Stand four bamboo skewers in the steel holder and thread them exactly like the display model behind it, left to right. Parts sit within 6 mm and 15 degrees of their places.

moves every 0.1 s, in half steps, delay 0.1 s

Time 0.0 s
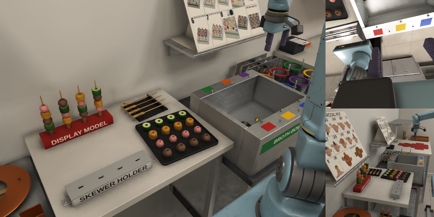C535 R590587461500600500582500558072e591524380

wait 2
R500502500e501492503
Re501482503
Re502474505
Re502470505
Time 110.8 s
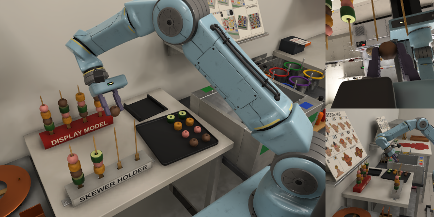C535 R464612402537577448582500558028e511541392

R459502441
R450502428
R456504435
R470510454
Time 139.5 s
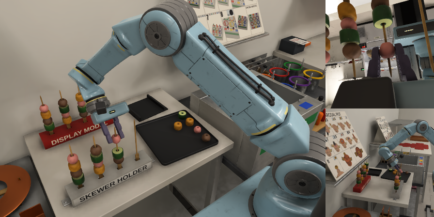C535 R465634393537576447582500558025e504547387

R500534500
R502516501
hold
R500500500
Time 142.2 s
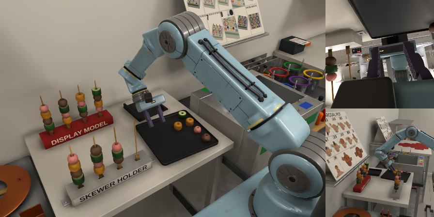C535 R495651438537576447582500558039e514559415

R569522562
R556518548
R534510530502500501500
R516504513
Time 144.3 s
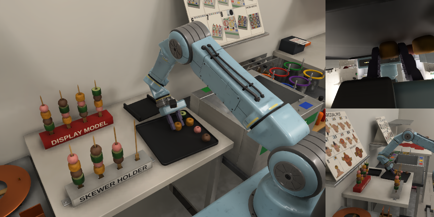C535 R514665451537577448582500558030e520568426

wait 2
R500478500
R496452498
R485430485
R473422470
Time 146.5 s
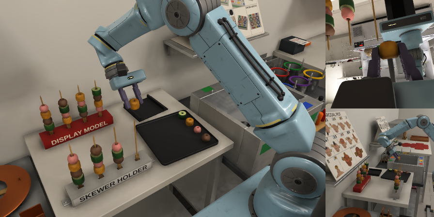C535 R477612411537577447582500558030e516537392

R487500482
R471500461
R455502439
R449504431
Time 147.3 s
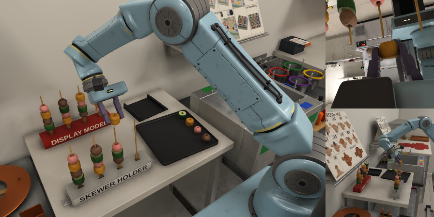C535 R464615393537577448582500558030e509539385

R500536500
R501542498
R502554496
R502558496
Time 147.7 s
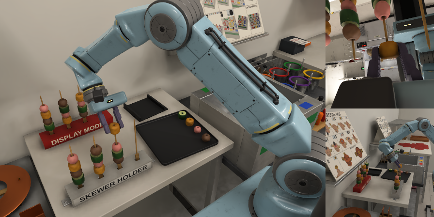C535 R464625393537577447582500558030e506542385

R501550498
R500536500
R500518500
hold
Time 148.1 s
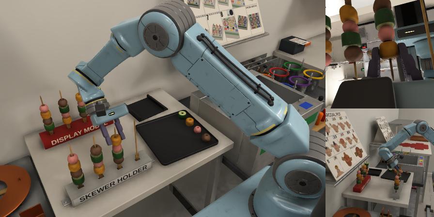C535 R464632393537577447582500558030e504546386

R500500500
hold
R500500500500500500509
hold
hold
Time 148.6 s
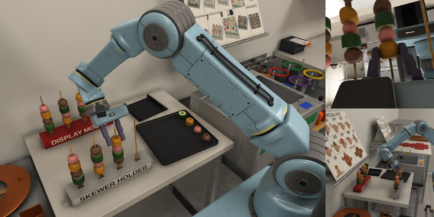C535 R464633393537577447582500558034e504546386

hold
R499500502
R486500513
R474498527
R470500543
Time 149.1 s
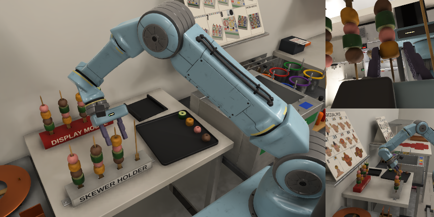C535 R463633394537577448582500558039e503547387

R476504553500500500496
R499510552
R528514545
R556518544
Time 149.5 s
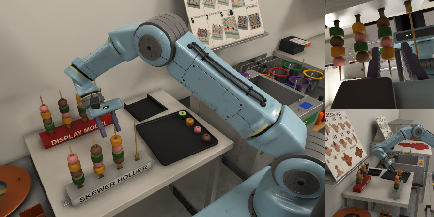C535 R460634405537577448582500558035e502554394

R573524546
R581526548e526486523
R585526548e526488523
R583524548
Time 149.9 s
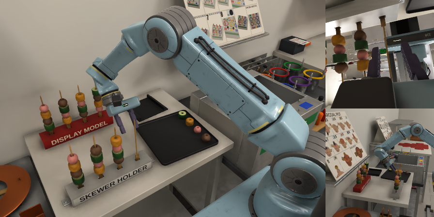C535 R476639415537577447582500558035e508551400

R585526548
R584526550
R584526550
R582526549
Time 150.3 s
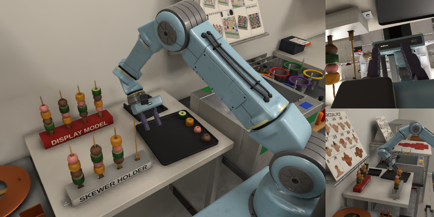C535 R492644425537577447582500558035e513550405

R582526549
R584526550
R585526548
R583526548
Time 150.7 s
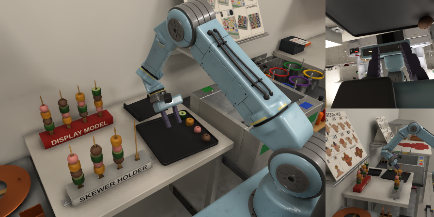C535 R511650436537577447582500558035e520551414

R581524548
R565520540
R547514528
R526508514
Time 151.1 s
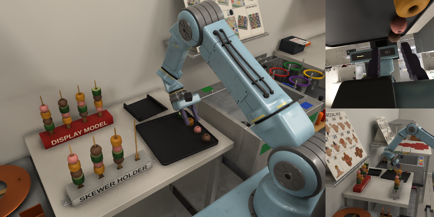C535 R529655446537576447582500558035e527555423

hold
hold
hold
hold
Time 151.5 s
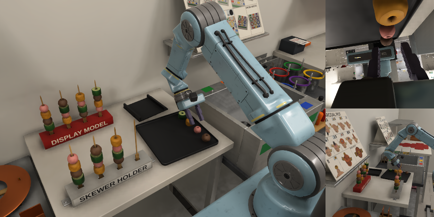C535 R531656448537577448582500558035e528555423

hold
R503520495
R508538493
R510544494
R508538498
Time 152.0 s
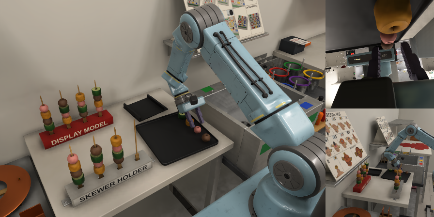C535 R532660447538577448581500558035e527557424

R503524499
hold
R500500500
R500500500500500500487
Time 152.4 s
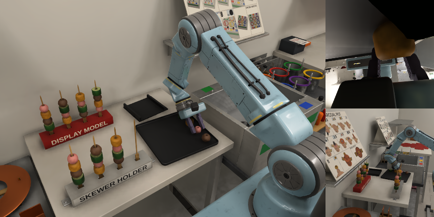C535 R533665446537577448582500558035e527560426

hold
hold
hold
R500500500500500500496
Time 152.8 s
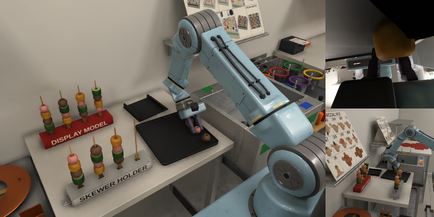C535 R533665446537576448582500558025e527561426

hold
hold
R500478500e499486490
R498456499e502468480
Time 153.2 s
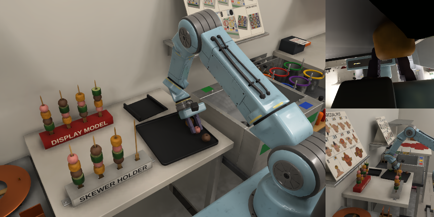C535 R533665446537576447582500558024e527561426

R486434492e505452471
R473422483e502446462
R454424471e494450456
R444432465e489458453
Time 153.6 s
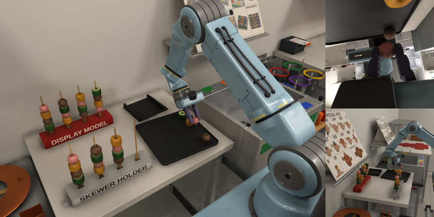C535 R527648443537577448582500558024e527549418

R437436461
R437436461
R437436461
R437438461
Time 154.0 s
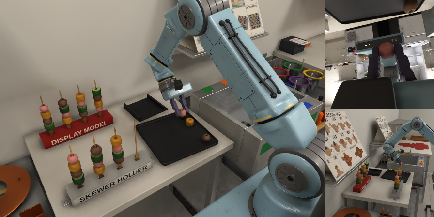C535 R513634434537577448582500558024e524541408

R437438461
R435436460
R436438463
R439440465
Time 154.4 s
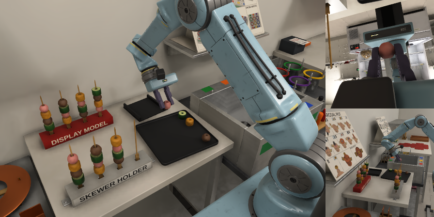C535 R501622427537577448582500558024e523537401

R452452472
R464466478
R480482487
hold
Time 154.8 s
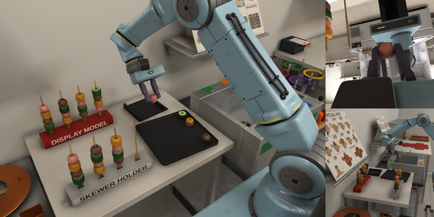C535 R491613421537577447582500558024e522534396

hold
hold
R487500482
R474500461
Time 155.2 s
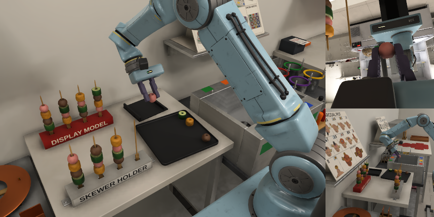C535 R490613420537577447582500557024e522534395

R456500438
R450502428
R456506435
R468510451
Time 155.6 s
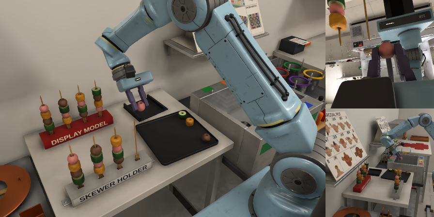C535 R480613406537577448582500558024e518533389

R484518475
R493528492
R498536499
R500542500
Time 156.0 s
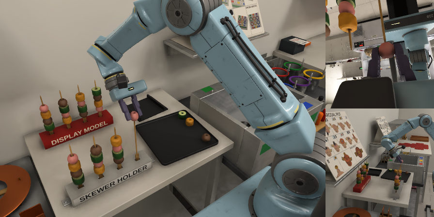C535 R478618402537577447582500558024e516535388

R502556501e475524505
R499574502
R499582502
R501580503
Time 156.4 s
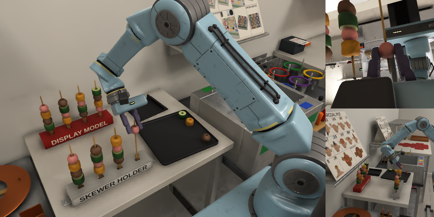C535 R478631402537576447582500558024e511540389

R502580501
R500576500
R500558500
R500536500
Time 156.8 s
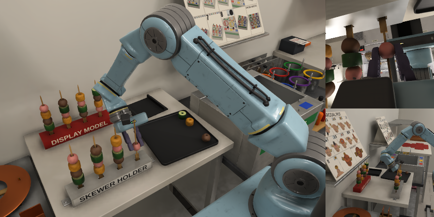C535 R478649403537576447582500558024e504551393

R500518500
hold
hold
R500500500500500500511
hold
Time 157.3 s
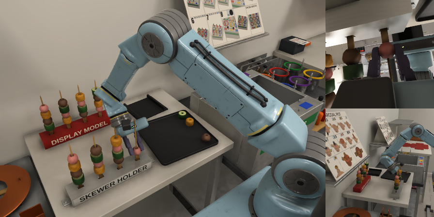C535 R478651403537577447582500558024e503552394

hold
hold
R496500503
R485500515
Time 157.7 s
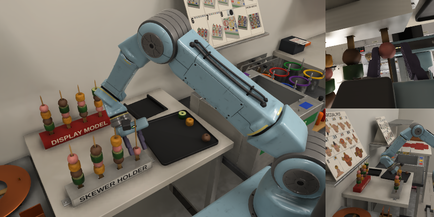C535 R478652403537577447582500558035e503553394

R475500530
R471500546
R477500556
R503502556
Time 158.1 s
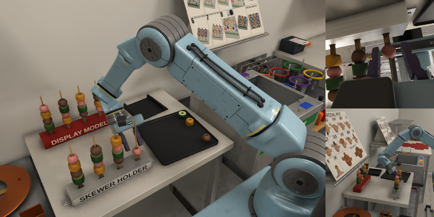C535 R473651410537577448582500558035e502559399

R535502553
R562500554
R578500558
R585502562
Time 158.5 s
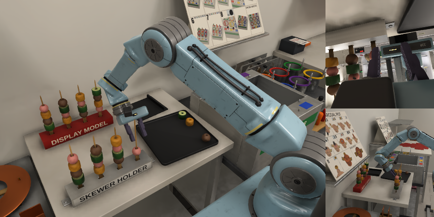C535 R480652420537577447582500558035e505559404

R584502564500500500504e532494533
R579504563
R579506568
R576508571
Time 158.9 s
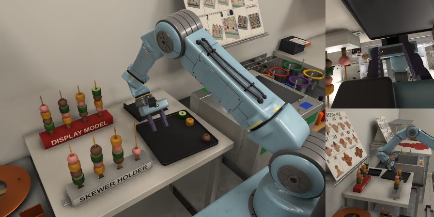C535 R498652434537577447582500558039e513557412

R575510572
R575512572
R571512570
R559510559
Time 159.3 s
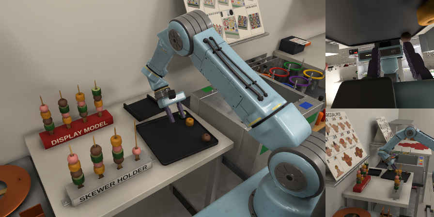C535 R516654452537576447582500558039e523562424

R542508543
R522504523
hold
hold
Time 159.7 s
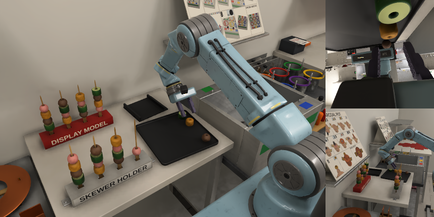C535 R524656460537576447582500558039e526564428

hold
R503520495
R507540490
R509546491
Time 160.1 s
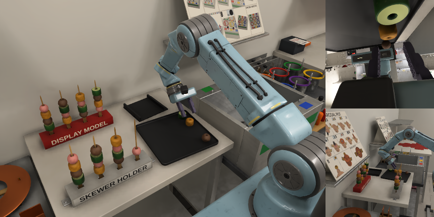C535 R524659459537576447582500558039e525566428

R508538498
R504522497
R500508500
R500500500
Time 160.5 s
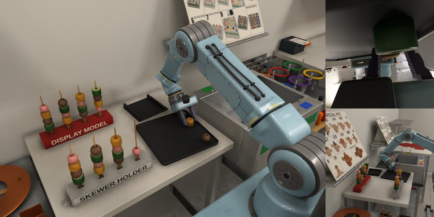C535 R526665458537576447582500558039e525569430

R500500500502500501488
hold
hold
R499500502500500500497
